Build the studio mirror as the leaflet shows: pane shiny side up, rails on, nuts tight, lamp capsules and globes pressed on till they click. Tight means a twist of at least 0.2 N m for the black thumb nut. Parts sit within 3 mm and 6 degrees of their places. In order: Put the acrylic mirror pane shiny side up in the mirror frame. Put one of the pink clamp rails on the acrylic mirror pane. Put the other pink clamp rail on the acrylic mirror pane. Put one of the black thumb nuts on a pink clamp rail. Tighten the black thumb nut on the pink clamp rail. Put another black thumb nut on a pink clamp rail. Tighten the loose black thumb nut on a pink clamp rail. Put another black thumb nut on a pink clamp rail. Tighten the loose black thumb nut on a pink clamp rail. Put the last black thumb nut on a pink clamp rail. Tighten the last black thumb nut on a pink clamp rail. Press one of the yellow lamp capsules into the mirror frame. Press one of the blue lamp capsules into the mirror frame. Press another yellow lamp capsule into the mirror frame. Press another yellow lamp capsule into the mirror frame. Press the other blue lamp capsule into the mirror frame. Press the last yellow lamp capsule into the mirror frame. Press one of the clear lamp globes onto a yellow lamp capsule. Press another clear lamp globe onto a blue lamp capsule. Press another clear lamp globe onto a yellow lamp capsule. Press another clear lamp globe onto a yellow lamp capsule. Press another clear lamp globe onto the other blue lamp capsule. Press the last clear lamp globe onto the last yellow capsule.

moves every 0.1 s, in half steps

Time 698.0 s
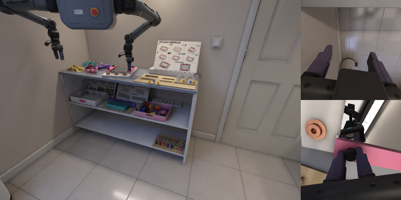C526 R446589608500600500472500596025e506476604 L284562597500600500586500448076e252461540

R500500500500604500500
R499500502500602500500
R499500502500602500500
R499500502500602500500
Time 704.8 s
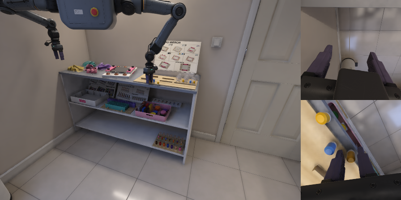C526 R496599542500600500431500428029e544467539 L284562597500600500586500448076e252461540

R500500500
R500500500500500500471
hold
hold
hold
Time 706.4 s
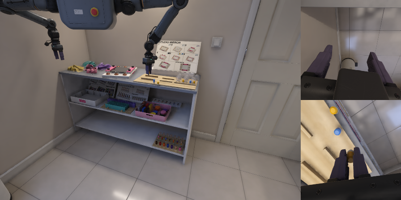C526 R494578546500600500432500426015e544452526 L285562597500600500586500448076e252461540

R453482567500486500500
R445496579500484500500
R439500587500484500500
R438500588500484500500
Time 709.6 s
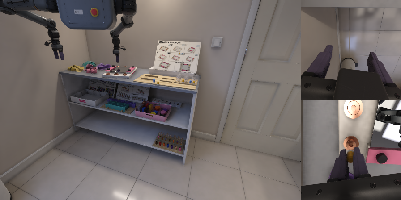C526 R405580669500600500511500401015e445480616 L285562597500600500586500448076e252461540

hold
hold
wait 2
R500518500
R501534498
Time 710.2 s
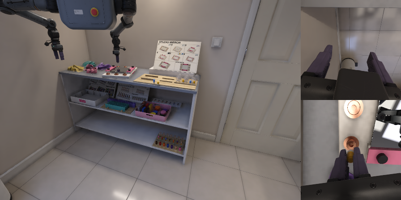C526 R405582669500600500511500401015e444481616 L285562598500600500586500448076e252461540

R500536497
R500530500500496500500
R500520503500484500500
R500510500500470500500
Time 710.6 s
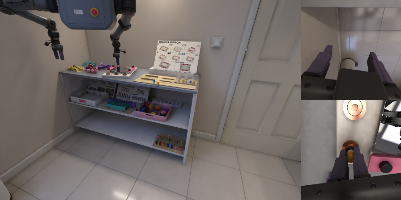C526 R405589669499600500516500401015e439485613 L284562597500600500586500448076e252461540

R502504501501462498500
R502504501501462498500
R497504500500462500500
R500504500500466500500
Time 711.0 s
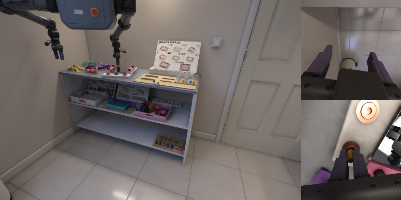C526 R405589669500600500544500410015e438485613 L284562597500600500586500448076e252461540

R500504500500478500500
hold
R500500500
hold
hold
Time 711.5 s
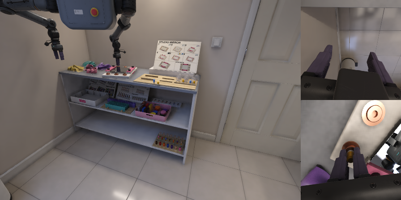C526 R405590669500600500552500415015e438484613 L284562597500600500586500448076e252461540

R500506500
R500512500
R500514500
R502512501
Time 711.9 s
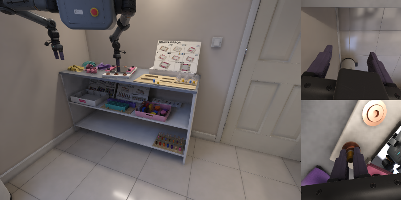C526 R405591669500600500552500415015e436486612 L285562597500600500586500448076e252461540

R500518500
R501520498
R502520501
hold
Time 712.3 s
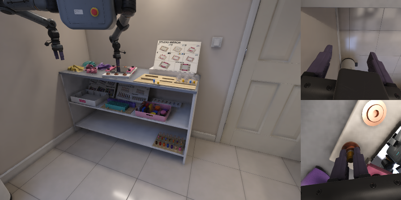C526 R405591669500600499552499415015e435486611 L285562597500600500586500448076e252461540

hold
hold
R502512501
R502504501
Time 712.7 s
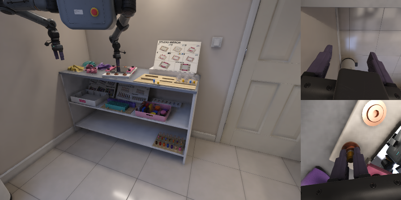C526 R405591669500600499552499415015e435486612 L285562597500600500586500448076e252461540

R502500501
R502496501
hold
hold
R502494501500500500514
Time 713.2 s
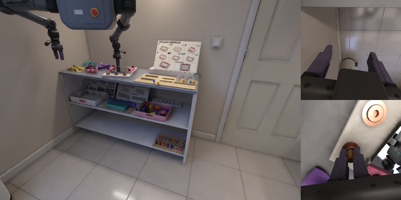C526 R405591669500600500552500415015e437486612 L284562597500600500586500448076e252462540

hold
hold
hold
hold
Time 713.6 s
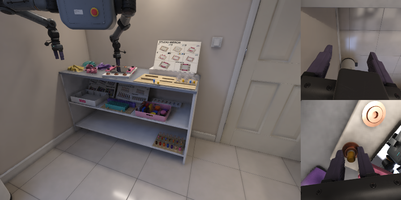C526 R405590669500600500552500415029e438485613 L285562598500600500586500448076e252461540

hold
R498502499
hold
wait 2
R500480500
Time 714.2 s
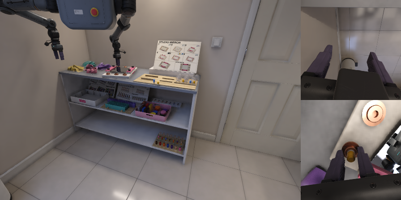C526 R405591669500600500552500415029e438485613 L284562597500600500586500448076e252461540

R503458500
R515438493500504500500e565444529
R527434480500508500500
R545452463500514500500
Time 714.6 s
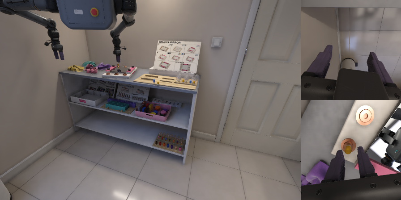C526 R408579667500600501550500413029e451475618 L284562598500600500586500448076e252461540

R563476449499520502500
R577492439499524502500
R584498432498526499500
R586502426498526499500
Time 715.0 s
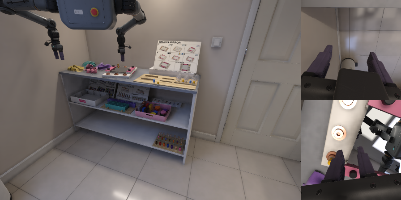C526 R424575655500600501534501406029e477472617 L285562597500600500586500448076e252461540

R585502425499526502500e609494467
R585502425499526502500
R583500424498528499500
R580502422498528499500
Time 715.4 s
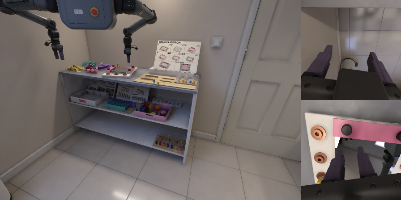C526 R440575640500600501516501401029e500471609 L285562598500600500586500448076e252461540

R578502420499526502500
R576502416499528502500
R574500415498528499500
R573500414498528499500e569490429
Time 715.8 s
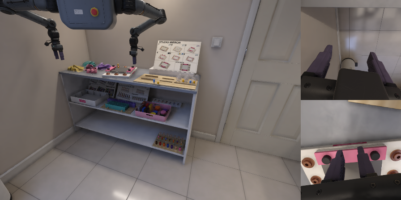C526 R460575620500600500492500400029e519471594 L284562597500600500586500448076e252461540

R569502412498526499500
R568500411500526500500
R564500408500528500500
R563500407500528500500
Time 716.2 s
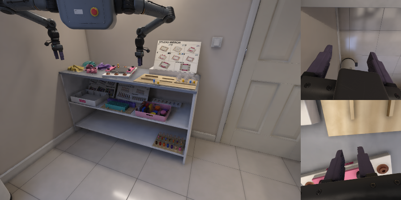C526 R473575603500600500474500403029e534469575 L284562597500600500586500448076e252461540

R561502406499528502500
R558502404499528502500
R556500403500526500500
R552500402498526499500
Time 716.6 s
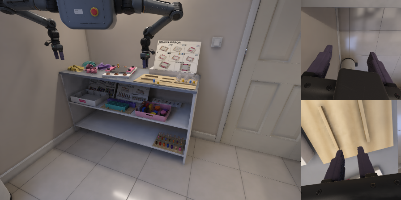C526 R488575579500600500452500412029e543465549 L284562597500600500586500448076e252461540

R550500401498528499500
R548500404500526500500e501462366
R545500405500524500500e488460372
R536502420502522501500e482462394
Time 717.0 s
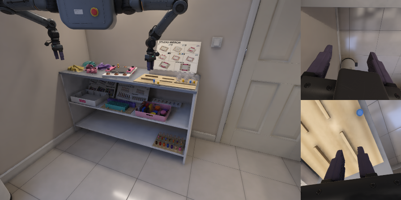C526 R499575558500600500435500424029e543457521 L285562597500600500586500448076e252461540

R530504433500518500500e478468416
R526512442500516500500e484472450
R523520450500514500500e493472483
R516524467500508500500e501486508
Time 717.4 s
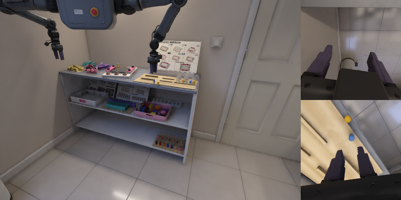C526 R505578545500600500426500433029e540450509 L284562597500600500586500448076e252461540

R509524484e506498519
R501514496e506500516
R501504498e501504506
R500500500
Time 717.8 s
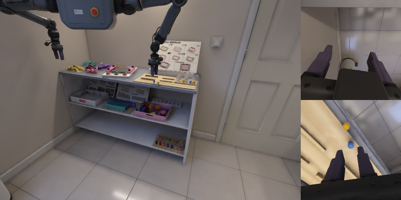C526 R506581543500600500425500434029e541450512 L284562597500600500586500448076e252461540

hold
hold
hold
R500520500e509508529
R500540500e516522558
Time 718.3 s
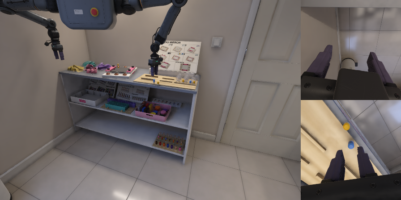C526 R506582543500600500425500434029e542451514 L285562597500600500586500448076e252461540

R500554503e517534580
R500560500e512540580
R497548500e509536557
R498530499
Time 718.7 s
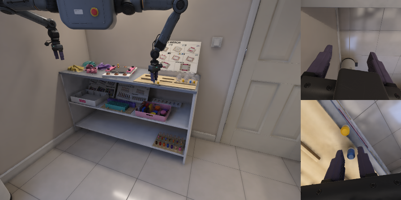C526 R506595543500600500425500434029e544459530 L284562598500600500586500448076e252461540

R502514501
hold
R500500500
hold
R500500500500500500471
R500500500
hold
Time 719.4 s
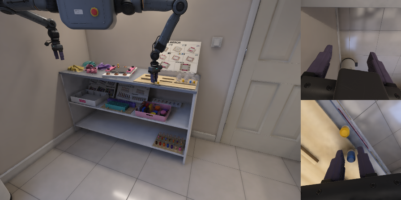C526 R506596543500600500425500434029e545461532 L284562597500600500586500448076e252461540

hold
hold
hold
hold
hold
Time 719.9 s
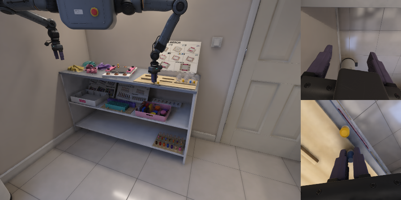C526 R506597543500600500425500434015e545461532 L284562597500600500586500448076e252461540

R500480500
R500456500e498462472 Le498500499
R500434500
R498424506
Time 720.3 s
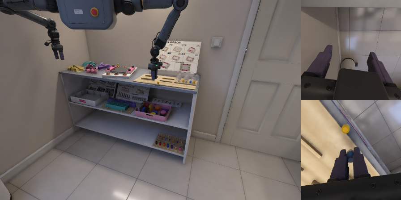C526 R506588543500600500425500434015e544453526 L284562597500600500586500448076e252461540

R492430529
R484446550500496500500
R477468572500494500500
R473488586500492500500
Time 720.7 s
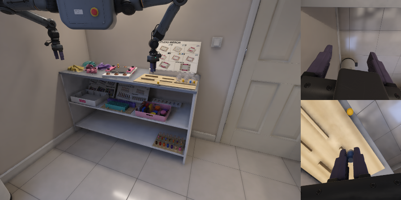C526 R503576553500600500427500432015e543448522 L285562597500600500586500448076e252461540

R468498597500492500500
R465500602500492500500
R463502601498490499500
R460502602498490499500
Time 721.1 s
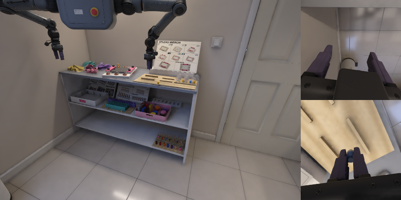C526 R496575572500600500431500428015e544462539 L284562597500600500586500448076e252461540

R458500602500492500500
R454500600500492500500
R452500596500490500500e470538599
R449500596500490500500e464528600
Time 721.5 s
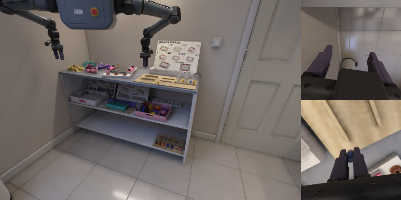C526 R485576596500600499437499422015e540473560 L284562597500600500586500448076e252461540

R447498597501490498500e457528597
R443500592501492498500e451526590
R441500591500492500500e447520585
R440500590500490500500e442518582
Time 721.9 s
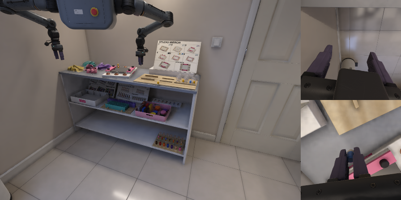C526 R472575617500600500442500418015e529478580 L284562597500600500586500448076e252461540

R436500587502490501500e436516577
R433500585502492501500e431512574
R430500583500492500500e427502573
R428500581501490498500e422496570
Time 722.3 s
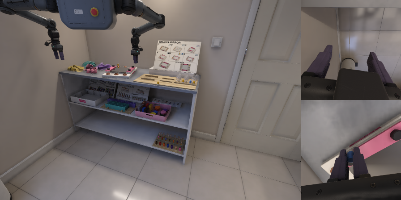C526 R458576635500600499448499414015e513480597 L284562597500600500586500448076e252461540

R426498580501490498500e413486568
R426500578500490500500e411484560
R427500573502492501500
R431500564502494501500
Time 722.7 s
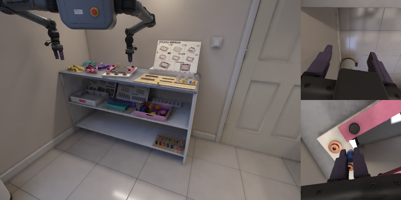C526 R441576653500600500455500411015e493478610 L284562597500600500586500448076e252461540

R440500553500494500500
R452502544501494498500
R458510539501494498500
R463516535502496501500
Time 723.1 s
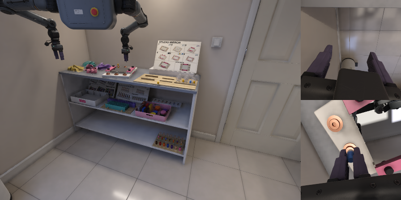C526 R430577663501600500459500409015e477479616 L285562597500600500586500448076e252461540

R474520523502498501500
R488522511
hold
R500504500
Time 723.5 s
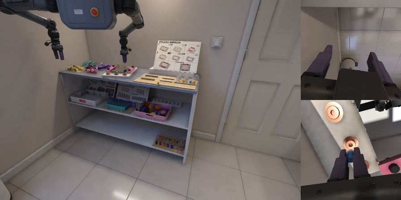C526 R426580666500600500460500408015e470481616 L284562597500600500586500448076e252461540

R502500501
hold
hold
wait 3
R500518500
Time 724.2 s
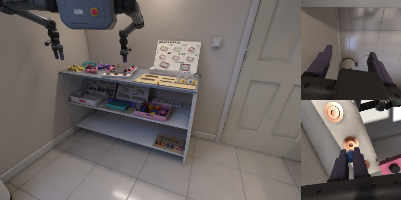C526 R426581666500600500460500409015e470481616 L284562597500600500586500448076e252461540

R500534500
R498536499
R497528500500496500500
R499518502500484500500
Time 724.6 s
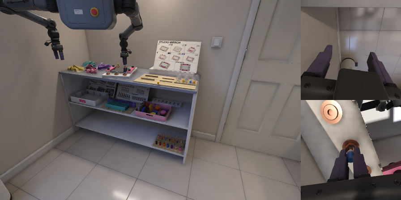C526 R426587666500600500461500408015e467485615 L284562597500600500586500448076e252461540

R500512500500470500500
R501508498500462500500
R500504500500462500500
R500502500500462500500
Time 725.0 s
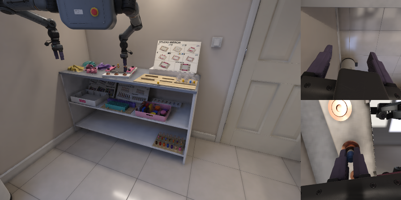C526 R426590666500600500486500401015e465485616 L284562597500600500586500448076e252461540

R500502500500464500500
R500502500500478500500
R500500500
hold
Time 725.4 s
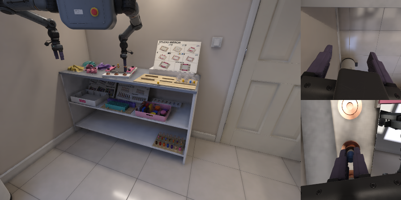C526 R426590666500600500503500400015e465484616 L284562597500600500586500448076e252461540

hold
R500506500
R500512500
R500514500
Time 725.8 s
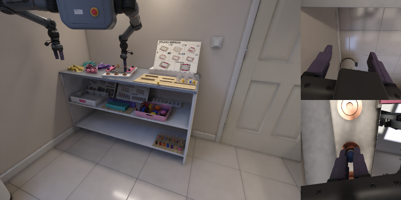C526 R426591666500600500503500400015e464485616 L284562597500600500586500448076e252461540

R500514500
R500518500
R500520500
R500520500
hold
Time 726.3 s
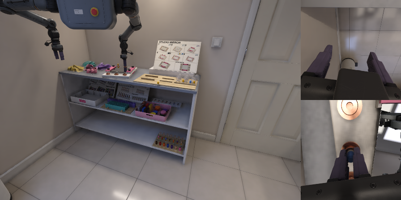C526 R426591666500600499503499400015e464485616 L285562597500600500586500448076e252461540

hold
R502512501
R502504501e502494501
R502500501
R500496500
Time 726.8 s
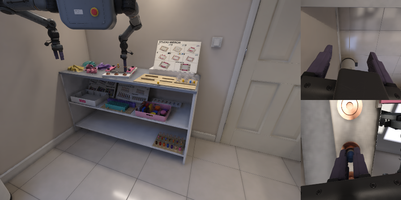C526 R426591666500600500503500400015e464484616 L284562597500600500586500448076e252461540

hold
hold
R502496501500500500514
hold
hold
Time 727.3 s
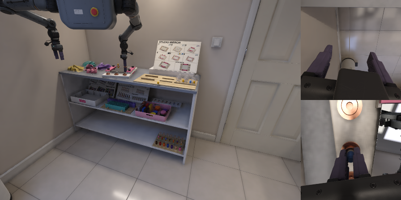C526 R426591666500600500503500400016e464484616 L284562597500600500586500448076e252461540

hold
hold
R498500499
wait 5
R498502499
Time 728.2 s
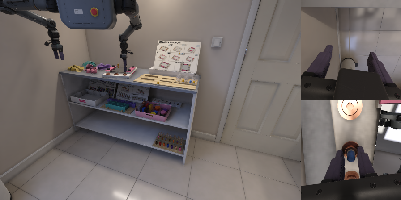C526 R426591666500600500503500400029e464484616 L284562597500600500586500448076e252461540

hold
hold
hold
R500480500
R501456498
